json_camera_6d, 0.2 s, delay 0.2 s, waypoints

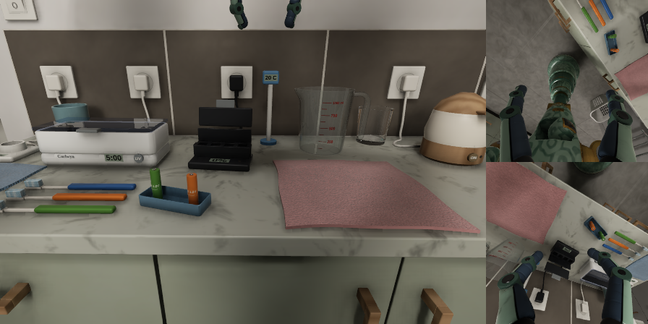R 24 -152 274, -3 85 52, -87 23 -43, 49, tips 0 -32 96, 0 28 97. L -205 -202 93, 0 94 35, 72 -24 65, 83, tips 0 50 96, 0 -49 97. Camera 196, 0 -94 -35
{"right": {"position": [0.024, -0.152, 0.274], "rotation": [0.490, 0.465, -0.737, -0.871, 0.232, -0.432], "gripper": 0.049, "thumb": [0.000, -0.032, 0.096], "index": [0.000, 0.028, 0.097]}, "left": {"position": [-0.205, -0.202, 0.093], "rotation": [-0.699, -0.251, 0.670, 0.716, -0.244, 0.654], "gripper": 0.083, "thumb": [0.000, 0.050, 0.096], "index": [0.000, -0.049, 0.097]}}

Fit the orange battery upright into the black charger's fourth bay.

{"right": {"position": [-0.016, -0.119, 0.283], "rotation": [0.274, 0.635, -0.722, -0.962, 0.163, -0.221], "gripper": 0.029, "thumb": [0.000, -0.025, 0.096], "index": [0.000, 0.010, 0.094]}, "left": {"position": [-0.204, -0.202, 0.094], "rotation": [-0.699, -0.252, 0.670, 0.716, -0.245, 0.654], "gripper": 0.083, "thumb": [0.000, 0.050, 0.096], "index": [0.000, -0.049, 0.097]}}
